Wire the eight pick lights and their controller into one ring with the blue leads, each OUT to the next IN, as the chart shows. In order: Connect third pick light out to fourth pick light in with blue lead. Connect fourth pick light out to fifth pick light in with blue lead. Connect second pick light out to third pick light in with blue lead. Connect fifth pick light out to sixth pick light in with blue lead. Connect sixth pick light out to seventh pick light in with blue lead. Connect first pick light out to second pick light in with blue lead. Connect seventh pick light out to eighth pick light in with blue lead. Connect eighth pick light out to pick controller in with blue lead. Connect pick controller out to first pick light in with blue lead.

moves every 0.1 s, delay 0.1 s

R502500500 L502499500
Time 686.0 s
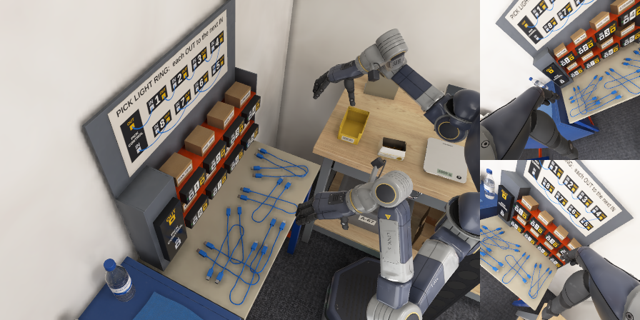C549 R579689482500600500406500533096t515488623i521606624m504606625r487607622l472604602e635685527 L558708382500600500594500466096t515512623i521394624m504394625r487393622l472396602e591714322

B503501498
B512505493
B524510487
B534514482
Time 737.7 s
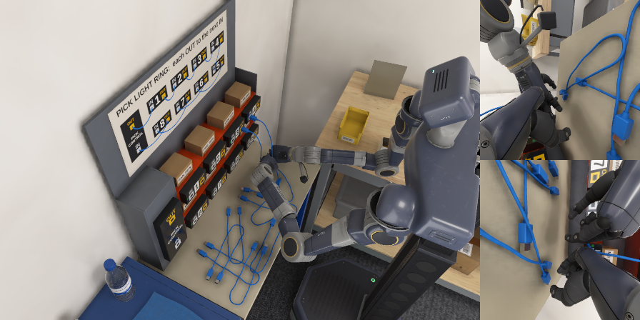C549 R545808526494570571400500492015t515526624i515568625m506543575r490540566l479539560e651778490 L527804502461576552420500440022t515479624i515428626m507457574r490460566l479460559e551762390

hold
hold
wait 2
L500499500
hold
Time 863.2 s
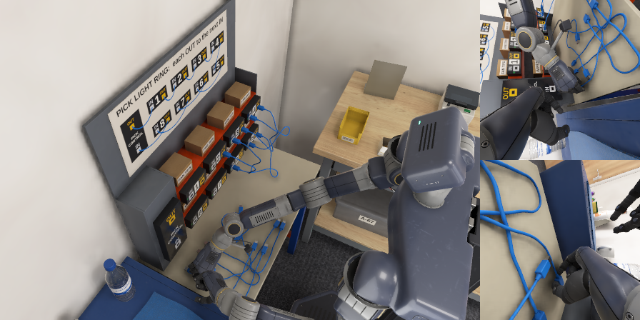C549 R466815394444582514475500403001t516536622i516560623m506543571r490540563l479540557e569755437 L472783363429570500501501400014t515474624i515433626m506457574r490460566l478461559e572779325

R503475503500500500500t499487503i499510503m500500502r500500502l500500502
R505472507500501500500t499489502m500500502r500500502l500500502e502497518
R510475516500505500500i499503500m500500501r500500501l500500501
R516481529500510500500t500499500
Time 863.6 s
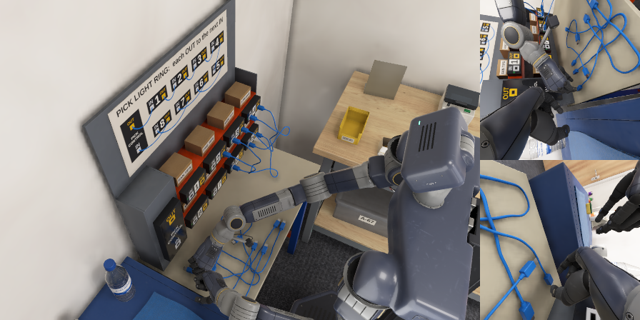C549 R467805396444582515474500403015t515526624i516568625m506543573r490540565l479539559e570754443 L472783363429570500501501400014t515474624i515433626m506457574r490460566l478461559e572780325

R522492539500514499500
R522503543500514500500
R519511539500512500500
R513516528
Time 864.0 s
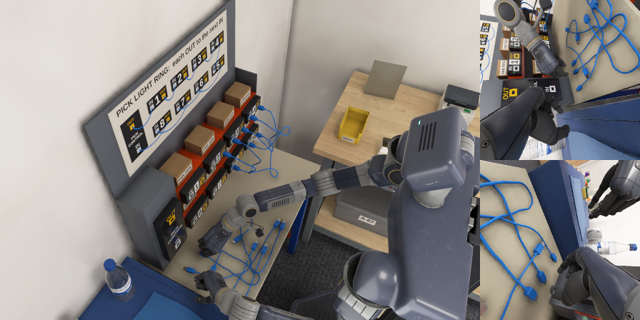C549 R475803414448582525456499410016t515525624i515569625m506543574r490540566l479539560e581761452 L472783363429570500501501400014t515474624i515433626m506457574r490460566l478461559e572780325

R507515516
R503509507
hold
hold
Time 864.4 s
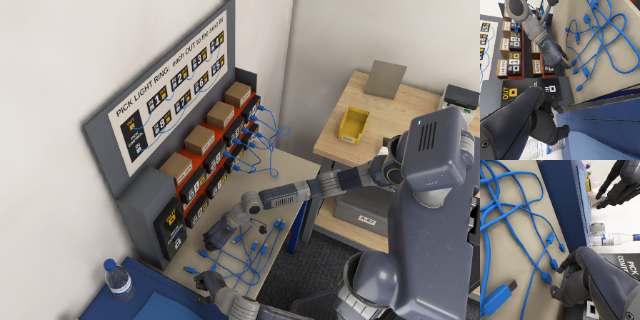C549 R478808420449582527453500412016t515525624i515569625m506543574r490540566l479539560e587764454 L472783363429570500501501400014t515474624i515433626m506457574r490460566l478461559e572780325

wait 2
R501507500500498501500t500501500
R501514500501497501500t501507499i501494499m500500499r500500499l500500499
R502516500501497500500t500502500i500498500m500500501r499500500l501500500
R502514500t501506499i501495499m500500499r500500499l500500499
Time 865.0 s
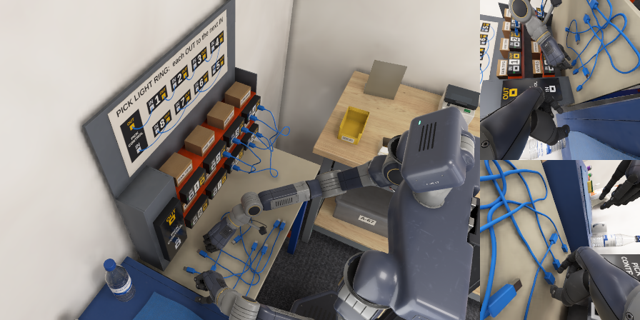C549 R477811420448582526455500411014t515527624i515568625m506543574r490540566l479539559e587764453 L472783363429570500501501400014t515474624i515433626m506457574r490460566l478461559e572780325

R501508500t500498501i500502501m500500501r500500501l500500501
hold
hold
Rt500497500
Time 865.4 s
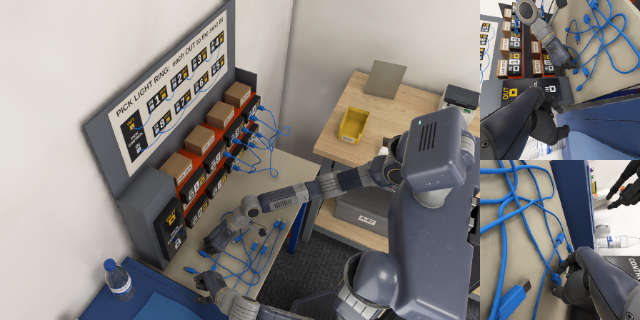C549 R477815420448581526456500410011t515528624i516565625m506543574r490540566l478539560e587764453 L472783363429570500501501400014t515474624i515433626m506457574r490460566l478461559e572780325

Rt500504500i499497500
Rt500506500i500496500
Ri500496500
Rt501506500i501495500
Rt501505500i501494500
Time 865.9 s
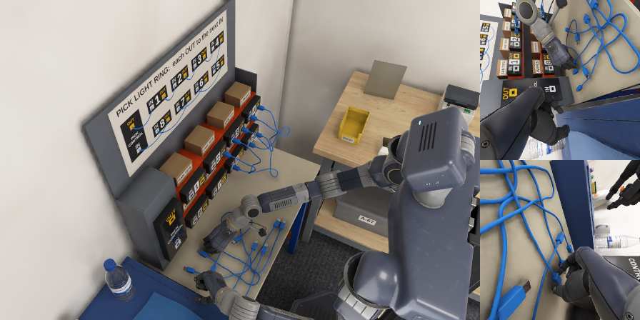C549 R477815420448581525456500410007t514532625i515564626m506543574r490540566l478539560e587764453 L472783363429570500501501400014t515474624i515433626m506457574r490460566l478461559e572780325

R502501501t501505500i501494500
Rt501507498i501492498r500500499l500500499
Rt502519492i504480492m500500497r500500497l501500497
Rt503531485i506468484
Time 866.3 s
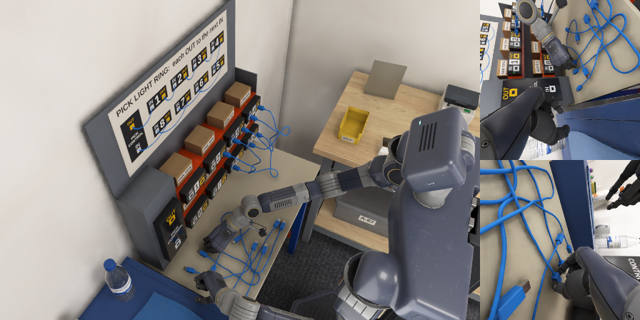C549 R477815420448581525456500410003t515535625i515562627m506543574r490540566l478539560e587764453 L472783363429570500501501400014t515474624i515433626m506457574r490460566l478461559e572780325

Rt504533483i507466482m500500497r500500497l501501497
R502501501500501499500t504533484i506466482m500500497r500500497l501500497
R504494503500504499500m500500497r500500497l501500498
R505486505500508500500t505532484m500500497r500500497l500500498
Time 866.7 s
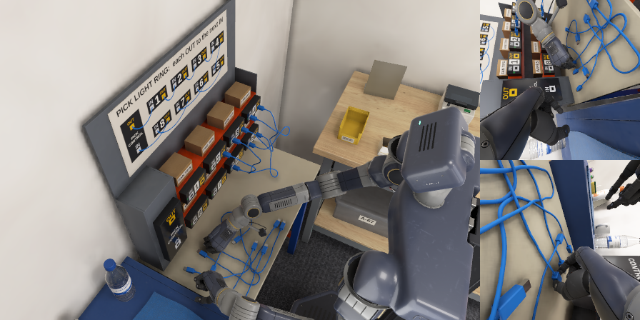C549 R477815420448582526456500410000t514537624i515561626m506543571r490540562l479540556e587764453 L472783363429570500501501400014t515474624i515433626m506457574r490460566l478461559e572780325

R507483506499511500500t504526488i505472487m500500497r500500497l500500498
R509486507499513500500t503518493i503480492m500500497l500500498
R511491508500515500500t503515495i503483494m500500497r500501497l500501498
R512494509501517500500t503517494i503481493m500500497l500501498
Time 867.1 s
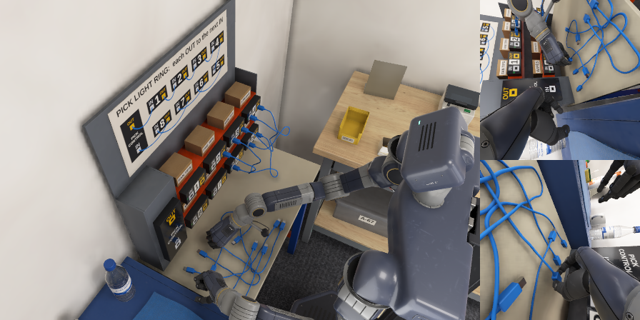C549 R480809423453582532443499418001t514536624i516561626m507544567r490540559l479539553e591767452 L472783363429570500501501400014t515474624i515433626m506457574r490460566l478461559e572780325

R512496510500519500500m500500497
R513497510500519500500t503521492i503478491m500501498r499501499l500501499
R514497510501518500500t504525490i505475489
R514497510501518500500t504528488i505472487m500501499r500502499
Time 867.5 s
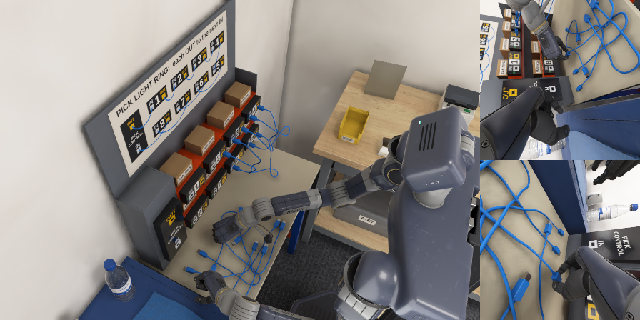C549 R486808427464582543423500436002t515536624i515561626m507544563r490541557l478541551e596772447 L472783363429570500501501400014t515474624i515433626m506457574r490460566l478461559e572780325

R514498509500519500500t504526489i505474488
R514498509500519500500t504527488i505472487
R514498508500518500500t504524490i504475489
R515499507501518500500t503523491i503477490r499501499l500501499
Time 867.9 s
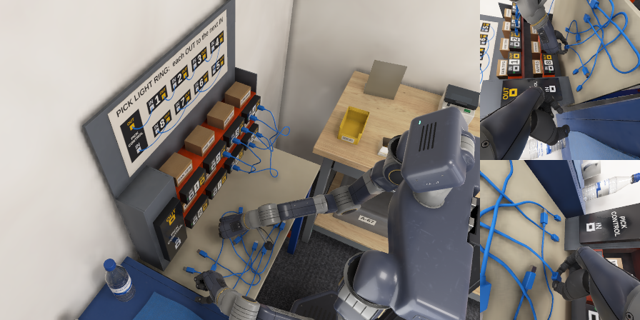C549 R492807432477582552408500460002t515536624i517560626m507545563r490542556l478541551e600774442 L472783363429570500501501400014t515474624i515433626m506457574r490460566l478461559e572780325

R516500506501518500500t503519493i503480492
R517499506500519500500t503518494i503482493
R517500506500519500500t503516495i501483494
R518501505500518500500t503518494i501482493
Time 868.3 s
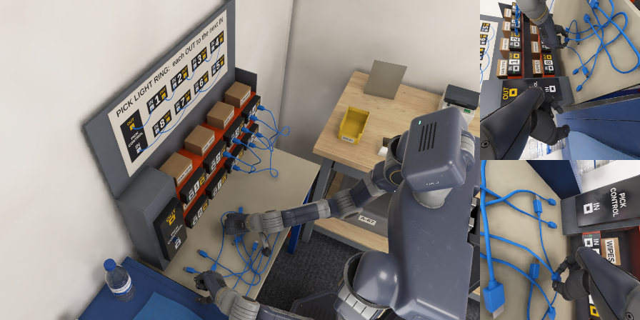C549 R499807435492582556401500487002t515536624i518561626m507545563r490543555l478542550e601775439 L472783363429570500501501400014t515474624i515433626m506457574r490460566l478461559e572780325

R518502504500518500500t504522491i503479491
R518502503501518500500t503517494i502484494
R518502503501518500500
R518502502500518500500t503518494i501481493
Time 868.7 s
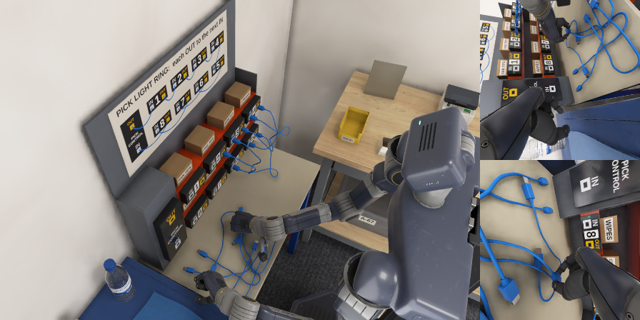C549 R507808437508582556401499514002t515536624i518561626m507545563r490543555l478542550e600775437 L472783363429570500501501400014t515474624i515433626m506457574r490460566l478461559e572780325

R517504502500518499500t503516494i502483494
R515506502500516499500
R514507501500512500500r500500501
R514509500500509500500
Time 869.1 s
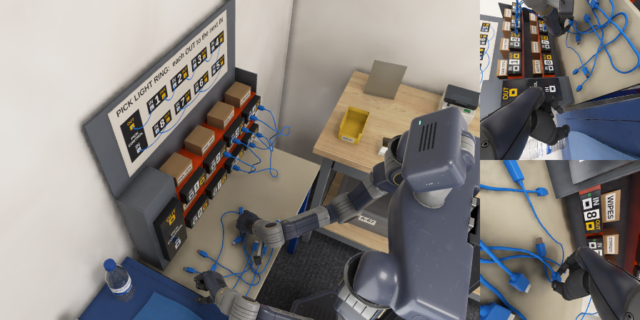C549 R515810438523582552408500540002t516535624i515561626m507545562r490543555l478542550e598775435 L472783363429570500501501400014t515474624i515433626m506457574r490460566l478461559e572780325

R513512500500507500500
R511512500500505500500
R507508500
hold
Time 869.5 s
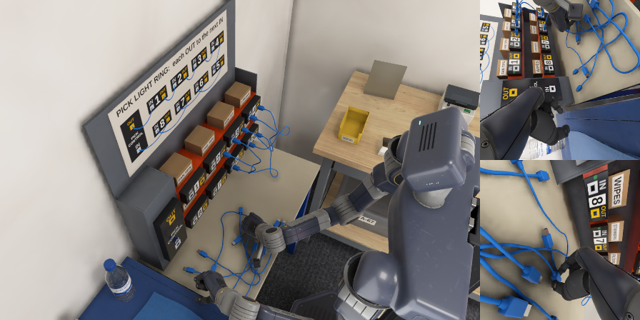C549 R520814437528582550413500550002t516535624i515561626m507545562r490543556l478542550e600775433 L472783363429570500501501400014t515474624i515433626m506457574r490460566l478461559e572780325

Rt502517494i503481493l500499501
Rt502521492i504478491
Rt502517494i503482493 L501500502500501500500t500501500i500499500
Rt501506498i501494498l500501500 L498504509500503500500
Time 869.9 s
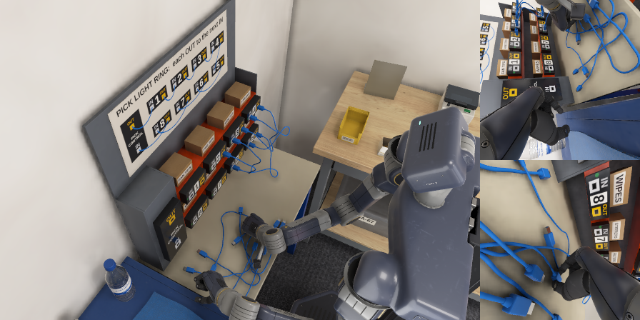C549 R521815437528582550413500550002t515536624i515561626m507545562r490543556l478542551e600776433 L472783363429570500501501400014t515474624i515433626m506457574r490460566l478461559e572780325

Rt500499500i500501500l500501499 L495509519500506500500
Rt500498500i500502500 L492516530500509500500
Rt501496500i500503500 L489521537500511500500
Rt501496500i500504500 L487524540500512501500
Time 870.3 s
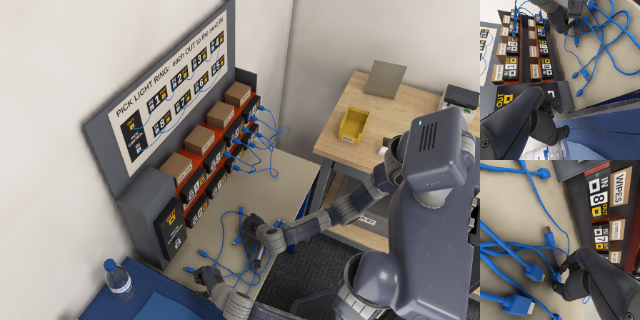C549 R521815437528582550413500550005t515534624i515563626m507545562r490543556l477542550e600776433 L469788371430571506492500400015t515475624i516432626m506457574r490460566l478461559e568779322

R501498500t501491500i500507500m500499505r500498504l500500503 L487526539500513501500
R502490500t500490500i499507500m500499504r500499504l501498503 L488529536500510500500
R501480501t500493500i500503500m500498508r500499505l501498504 L489531532501506500500
R499476504t500498500i500499500m499500506r500500502l501498506 L493526524501503501500
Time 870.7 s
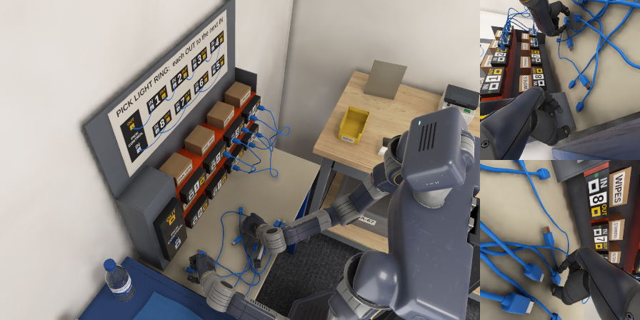C549 R521813437528582549413500550015t516526624i515569626m507544566r490542559l477542552e600776433 L463800388432571517476500403015t515475624i516432626m506457574r490460566l478461559e555776318

R496478507500498500500t500501500m499500506r500500502e494496507 L496519515
R494483511501493500500r500500502l500500503 L499510507
R492488516502487500500m500500502l501500501
R490492520502484499500r500500502l501500501
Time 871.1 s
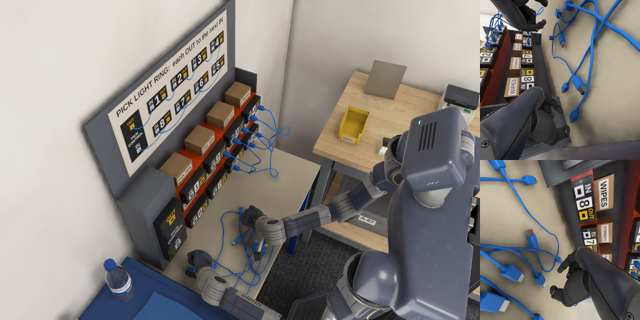C549 R519804440526582551411500546016t515525624i515569626m506543573r490542562l478540558e599775436 L461809395432570519473500404015t515475624i516432626m506457574r490460566l478461559e550774319

R487495523501483499500r500500502
R486498523501482500500m500501501l500499501
R487501521502483501500r500499501
R489504517501487501500r500499501
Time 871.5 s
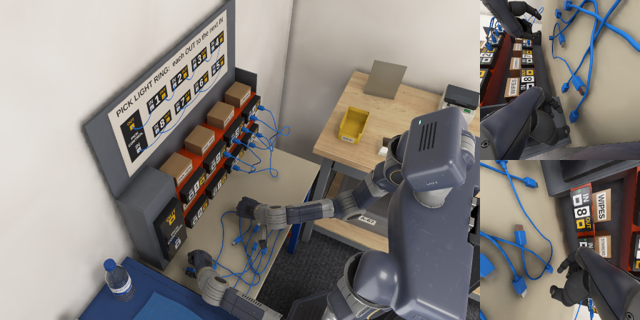C549 R512802450513581558402500522016t515525624i515569626m506543574r490542565l479540559e604776438 L461809395432570519473500404015t515475624i516432626m506457574r490460566l478461559e550774319

R490506514501492500500
R490510511r500499501
R490513509500499501500
R494509505
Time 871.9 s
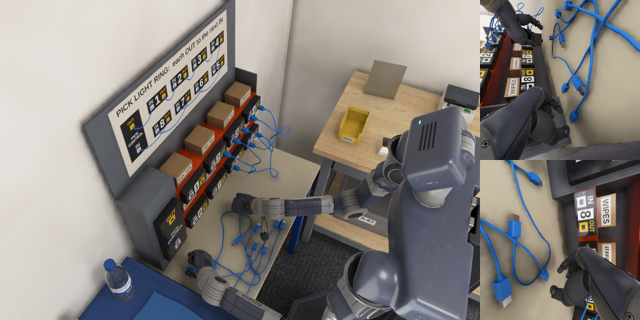C549 R507805456505580560400500509016t515525624i515569626m506544574r490540565l478539560e605776440 L461809395432570519473500404015t515475624i516432626m506457574r490460566l478461559e550774319

hold
hold
hold
hold
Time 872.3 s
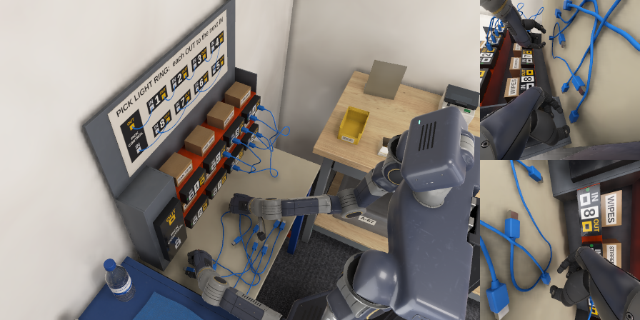C549 R505808458504580560400499508016t515525624i515569626m506544574r490540566l478539560e605776440 L461809395432570519473500404015t515475624i516432626m506457574r490460566l478461559e550774319

R501504500503502499500t500503500i500496500 L501507500t500499500i499502499
R501509499505503499500t500504500i500495499 L501514500
R500510498505503499500t501514497i502484496m500500498r500501498l501501498 L501516500
R500509499504502500500t500501500i500498500m500499500r500501500l501500500 L502513500t500499500
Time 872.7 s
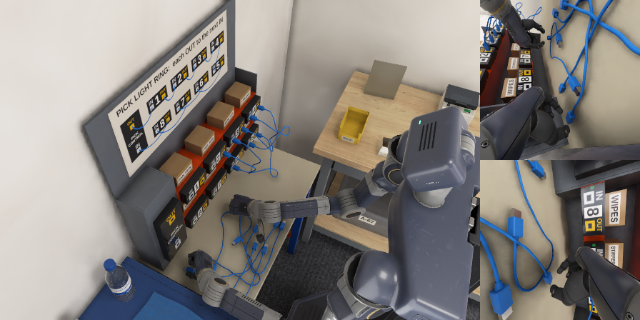C549 R505810458507577563401500511013t516527624i515566625m506544574r490540566l478539560e604776440 L461812395432570519473500404014t515474624i515433625m506457574r490460566l478461559e551774320

R501510500t500509498i501491498m500500499r500500499l501500499 L502507500
R502511500t499495502i499507502m500500501r500500501l500500501
R501507500t500496501
R501505500t502494502i499507501r500500501
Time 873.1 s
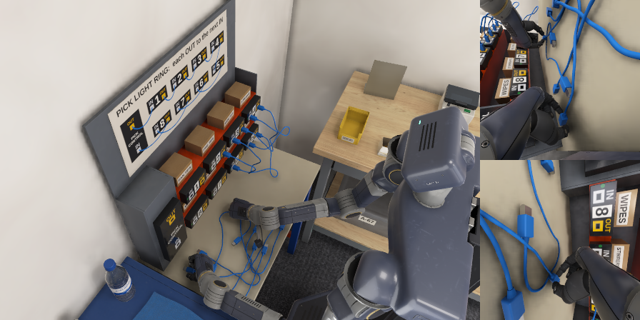C549 R505813458508575566401499512003t514533623i516559624m506543573r490540565l479539559e603775440 L461815395431570519473500404013t514473624i515434625m506457574r490460566l478461559e551775320

Rt501497501
R501499500500500500500t500499500i499501500 Lt502500500
Rt500506500i500496500 L501500500t501496500i500503500
Rt500507499 Lt501495500
